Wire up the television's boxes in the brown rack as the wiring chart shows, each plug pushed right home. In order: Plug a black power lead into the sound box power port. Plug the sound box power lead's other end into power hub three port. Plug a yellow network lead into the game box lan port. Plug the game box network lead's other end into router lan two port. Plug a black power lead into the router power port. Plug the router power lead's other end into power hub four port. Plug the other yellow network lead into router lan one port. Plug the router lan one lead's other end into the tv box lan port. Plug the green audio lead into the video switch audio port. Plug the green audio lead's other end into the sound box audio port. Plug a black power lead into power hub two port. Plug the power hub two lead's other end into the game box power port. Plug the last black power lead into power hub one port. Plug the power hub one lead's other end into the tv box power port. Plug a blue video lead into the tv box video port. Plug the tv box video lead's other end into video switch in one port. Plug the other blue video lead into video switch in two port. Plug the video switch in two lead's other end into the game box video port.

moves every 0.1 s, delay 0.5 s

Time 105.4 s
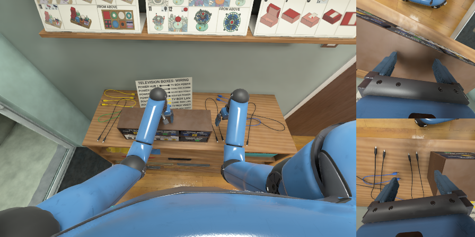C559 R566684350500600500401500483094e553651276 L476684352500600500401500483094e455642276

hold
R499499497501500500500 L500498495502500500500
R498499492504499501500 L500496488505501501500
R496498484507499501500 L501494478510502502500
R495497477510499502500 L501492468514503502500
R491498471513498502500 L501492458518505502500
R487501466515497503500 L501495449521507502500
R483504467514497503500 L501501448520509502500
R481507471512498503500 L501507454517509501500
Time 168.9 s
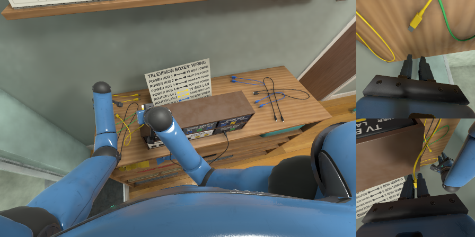C559 R460636335459572556410476465013e528650267 L386677367458590512472500404021e430637284

L525499496501518500500
L520499497500514500500
L515499498500511500500
L508500498
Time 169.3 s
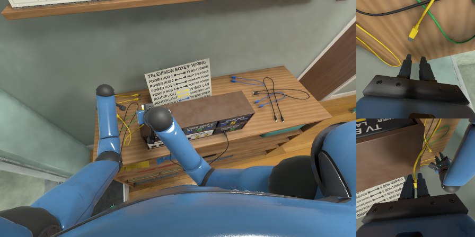C559 R460636335459572556410476465013e528650267 L395678367462590521451500413024e433641278

hold
L500499500500500500500
hold
L500501500
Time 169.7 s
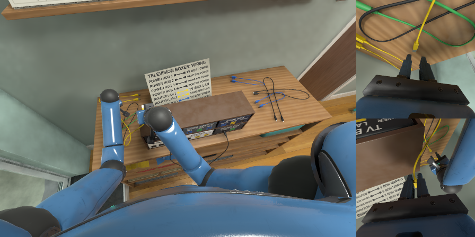C559 R460636335459572556410476465013e528650267 L404677366467590530433500426024e436645272

L499511501500499500500
L498521501
L498523501500499500500
L499520500
L500515499
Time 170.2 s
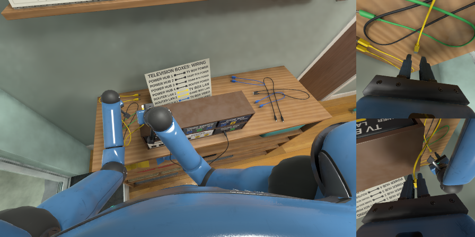C559 R460636335459572556410476465013e528650267 L405678365468590530432500427024e436645271

L501509499
hold
L500500500
L500500500500500500476
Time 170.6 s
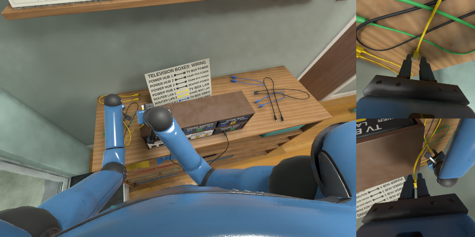C559 R460636335459572556410476465013e528650267 L404687366467590529433500426024e436645271

L500500500
hold
hold
hold
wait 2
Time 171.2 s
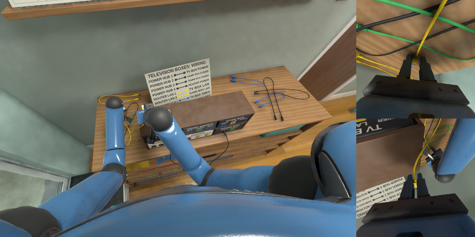C559 R460636335459572556410476465013e528650267 L404689366467590530433500426024e436646270

hold
hold
R500498500 L500498500
R500492500e501493499 L500492500e500492500
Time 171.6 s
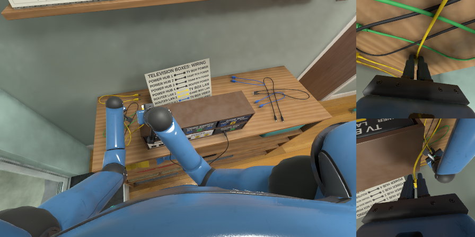C559 R460636335459572556410476465013e528650267 L404689366467590530433500426013e436646270

R500485499e501485499 L500485500e500484500
R500479499e500480500 L500479500e500480501
R501475499e498479502 L500474499e500480501
R501474500e498479502 L500474500e500479501
R500478500e500479500 L500479500e500479501
R500479500e500479500 L500480500e500479500
R500479500e500479500 L500479500e500479500
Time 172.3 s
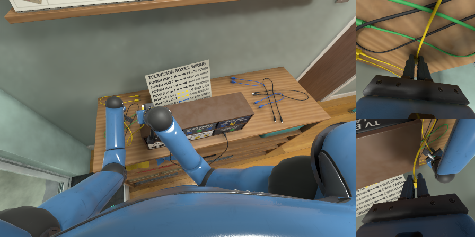C559 R460636335459572556410476465013e528649267 L404689366467590529433500426013e437644270

R500479500e500479500 L500478499e500479500
R500479500e501479499 L500478499e500479500
R500480499e501479499 L500480500e500479500
R500482499e502480498 L500483500e500479500
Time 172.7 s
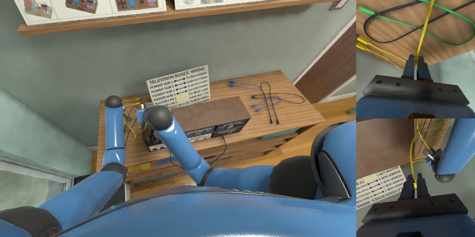C559 R460634335459572556410476465013e527649268 L404688366467590530433500426013e436644270

R500487500e504483497 L500487500e500482499
hold
hold
hold
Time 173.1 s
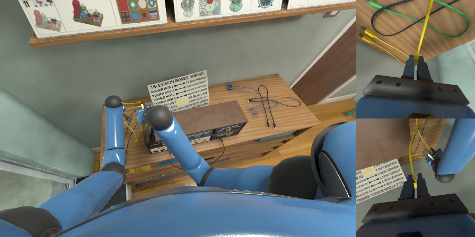C559 R460634335459572556410476465013e527649268 L404687366467590530433500426013e436644270

hold
hold
hold
hold
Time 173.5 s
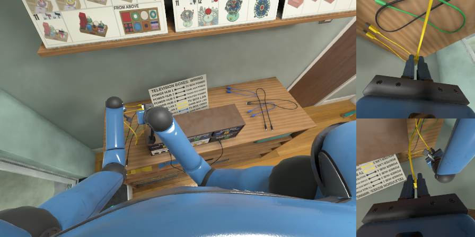C559 R460636335459572556410476465013e528651267 L404690366467590529433500426013e436646270

hold
R501500499 L501498499
R506505496499501499500 L505492492500503500500
R512512493499501497500 L511485484500506500500
R518518489498502495500 L517477475500508500500
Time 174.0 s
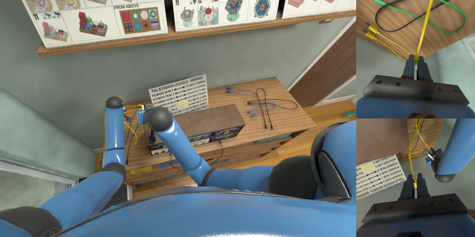C559 R460636335459572556410476465013e528650267 L404689366467590530433500426013e436646270

R524522486497502494500 L522472467499510500500
R531524485497503493500 L529472460499513500500
R536526487497503492500 L534476456500515500500
R539525488497503492500 L536481453500515500500
R541524489497503493500 L537484452500515500500
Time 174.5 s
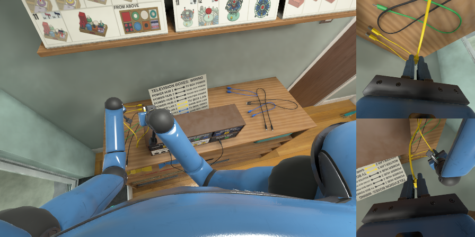C559 R464640333462574555409478466013e532652263 L408685361469590532429500430013e438648263

R542522489497503493500 L537487452501515501500
R542520489497503493500 L535490453501514501500
R539516489498502493500 L530491457501513500500
R533513489498502495500 L524492462500512500500
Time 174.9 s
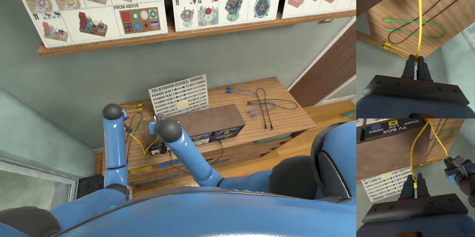C559 R478651327472580553405486471013e543654255 L420673343476590538416500446013e442653246

R525510491498502496500 L518493470500509500500
R518507494499501497500 L512495479500506500500
R510503497499501498500 L506497489500504500500
R503501499
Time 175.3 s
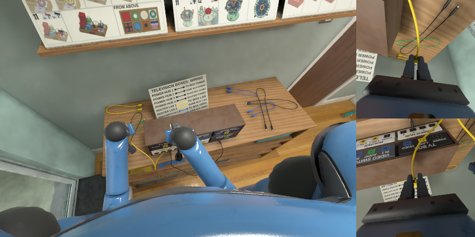C559 R496660323482584551403495475013e555654244 L436668323483589543406500465013e442654225

hold
hold
hold
hold
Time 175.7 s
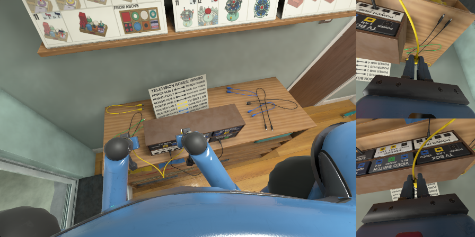C559 R506664319488586549403500477013e559653239 L443665311489588546403500477013e441653216

B500499500
B499494499
B497486498
B496478497
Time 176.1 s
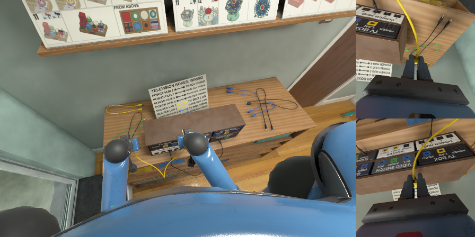C559 R506664319489587549403500478013e559653238 L443665311489588546403500477013e441653215

B495471495
B493464494
B492459494
B492455494
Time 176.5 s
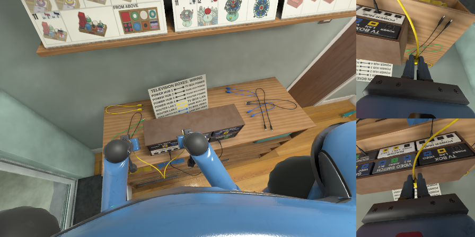C559 R507664319489587549403500478013e561653238 L444665311489588546403500477013e443653215

B491453493
B490451492
B490449492
B491450492
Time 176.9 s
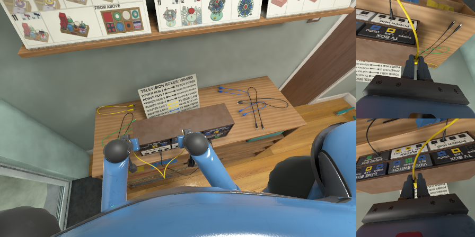C559 R506664319489587549403500477013e559653238 L443665311489588546403500477013e441653215

B491452493
L500500500 B492455493
B493459494
B493465494
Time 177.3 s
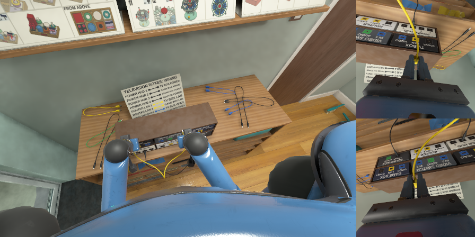C559 R507664319489587549403500477013e560653238 L443665311489588546403500477013e441653215

B494471495
B496477497
B498485498
B499493499
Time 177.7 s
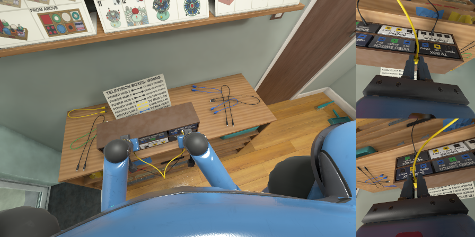C559 R506664319488587549403500477013e559653238 L443665311489588546403499477013e440653215

hold
L497501500500500499500
hold
hold
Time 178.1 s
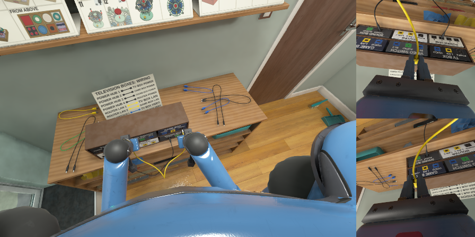C559 R506664319488587549403499477013e558653239 L443665311489588546403499477013e440653216

hold
hold
hold
hold
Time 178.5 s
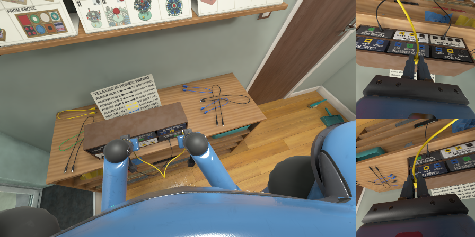C559 R507664319489587549403500477013e560653238 L443665311490588546403500477013e442653215

R500504501499499500500 L506510499499499499500
R502508501499498499500 L514521498499498499500
R504513502499497499500 L522531497499497500500
R505517503498496499500 L527539495498496499500
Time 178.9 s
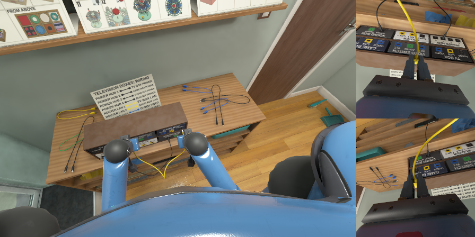C559 R506664319488587549403500477013e559653238 L443665311489588546403500477013e440653215

R505520503497496499500 L528548495498496499500
R504521504497497499500 L527553498
R503521505497498499500 L522555505500499500500
R502520505497499500500 L516553514
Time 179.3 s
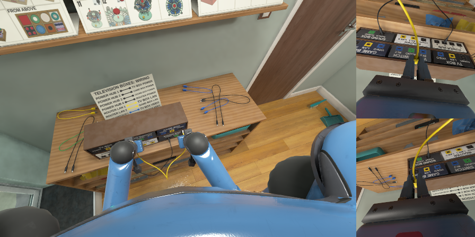C559 R507668319488587547403500475013e560653237 L449673310488589544403500474013e439652213

R501515504498500500500 L509543523
R500509502 L502532528
R500504501 L496520526
L493510521
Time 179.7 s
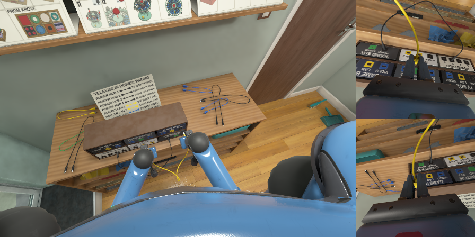C559 R509677321487590542405500470013e559653235 L460696310486590542405499470013e434652213

L495503512
L498500504
hold
hold
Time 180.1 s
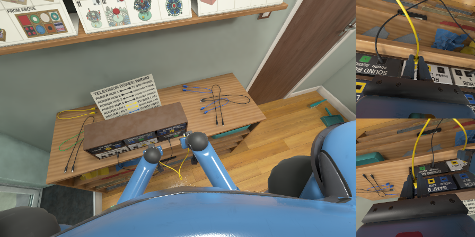C559 R509682322487590541405500470013e559653235 L461711320487590542405500470013e439654222

hold
hold
L500500502
L500500504
L499500505
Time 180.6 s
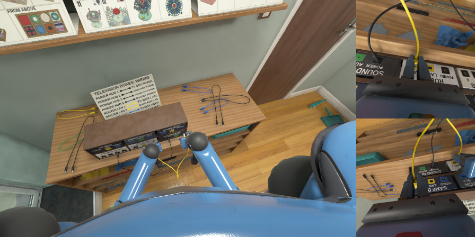C559 R509682322487590541405500470013e559653235 L460712324487590542405500470013e440654224

L499499505
L499499505
L498500505
L498500507
L498500507
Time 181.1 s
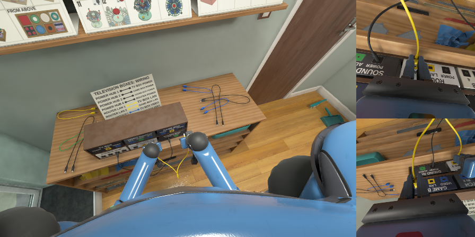C559 R509682322487590541405500470013e559653235 L460712325487590542405500470013e441654225

L498500507
L498500508
L498500508
hold
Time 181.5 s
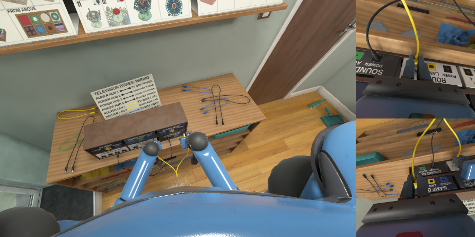C559 R509682323487590541405500470013e559653235 L459712327487590542405500470013e441654227

hold
hold
L499500502501499500515
L500499500501499500513
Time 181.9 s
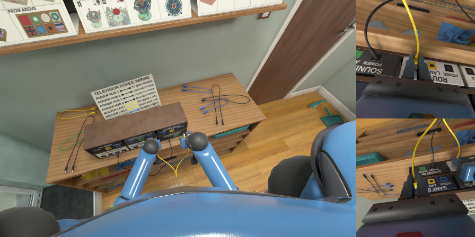C559 R509682323487590541405500470013e559653236 L459712329487590541405500470013e442654229

R500500501 L500499499
hold
L500500498
L501498497
L502490494
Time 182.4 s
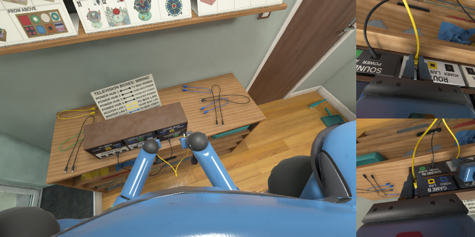C559 R509682323487590541405500470013e559653235 L459712328487590541405500469013e442654228

L503482490499500500495
R499501500 L500472483499498500500
R497502500 L496465477499495499500
R493502500499500499500 L487460473497491498500
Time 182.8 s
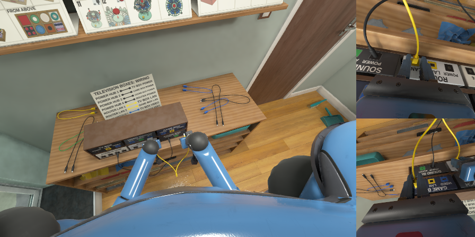C559 R509682322487590541405500470013e559653235 L459712328486590542405500469026e441654227

R490503500 L477458473495487498500
R485505501 L467460478495484498500
R482506502 L459464484495483498500
R480507503 L454468488496484498500
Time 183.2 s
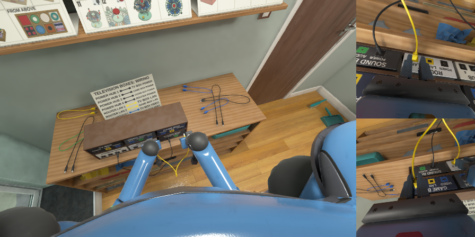C559 R509682322487590541405500470013e559653235 L459702322486590541406500467021e439654222

R479509504 L455472490497486499500
R479513510 L463478491497489499500
R482518515 L473484492498492499500
R488518517 L485492495499495500500
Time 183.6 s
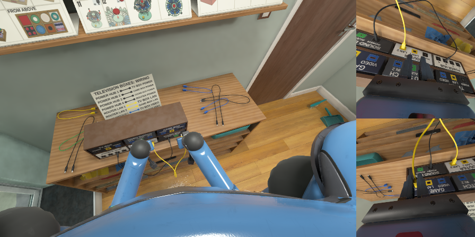C559 R504684323488591540405501470013e557653240 L448684312482593532414501449021e440653219

R494514515
R498507508
R500502502 L500499500
L500499500
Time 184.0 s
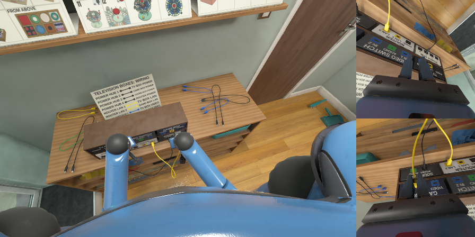C559 R495689326488591540405501470013e553654246 L431673307480595525425501434021e443654221

hold
hold
hold
hold
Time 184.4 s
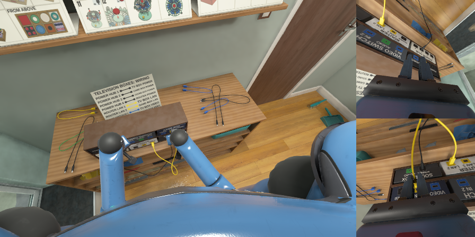C559 R492694331488591540405500470013e551654248 L429672306479595524427501432021e443654221

hold
R500499501
R500498503500500501500
R499498504
